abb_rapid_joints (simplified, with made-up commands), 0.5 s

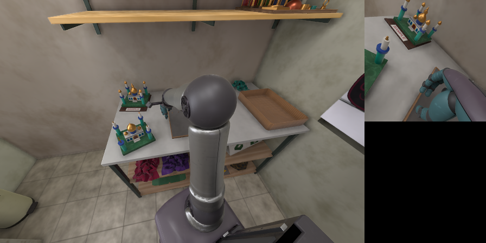R joints 11 16 2 104 1 22 -2, 573 -63 947, 1 -1 -100, 99 -13 1, 25, tips 15 27 125, 24 67 125, 7 67 125, -10 41 66, -21 39 60. Torso joints 578. Base. Camera 14 115 1466, 62 -33 -71, -47 -88 0
MoveAbsJ [11.0,16.1,2.3,104.0,0.8,22.2,-2.5], v10, fine, tool0;
g_MoveTo 25.3;
Set_thumb [14.9,26.7,124.5];
Set_index [24.0,66.8,125.2];
Set_middle [6.6,67.1,125.3];
Set_ring [-9.7,40.6,66.5];
Set_little [-21.3,38.8,59.8];
Set_torso [577.7];
Set_base [0.0,0.0,0.0];

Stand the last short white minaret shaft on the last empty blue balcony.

MoveAbsJ [31.7,30.8,10.5,89.5,10.6,24.3,-24.7], v300, fine, tool0;
Set_thumb [14.8,26.9,124.5];
Set_index [24.0,67.5,125.2];
Set_middle [6.7,67.1,125.3];
Set_ring [-9.8,40.7,66.0];
Set_little [-21.2,38.7,59.8];
Set_base [-0.1,0.2,0.0];
